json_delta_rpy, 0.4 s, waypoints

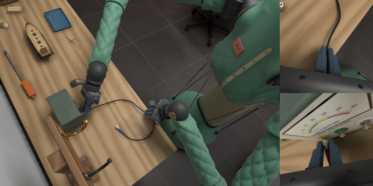R 841 0 39, 43 58 -70, 30 -82 -50, 14. L 546 66 37, 39 -36 -85, -68 -73 0, 4. Camera 764 326 897, -22 -39 -90, -96 26 12

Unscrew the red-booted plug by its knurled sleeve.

{"right": {"position": {"x": -2.4, "y": 3.5, "z": -0.2}, "rotation": {"roll": -36.9, "pitch": -12.4, "yaw": 4.5}, "grip": 0.00}, "left": {"position": {"x": -0.1, "y": -0.1, "z": 0.3}, "rotation": {"roll": -0.1, "pitch": 0.0, "yaw": 0.0}, "grip": 0.00}}
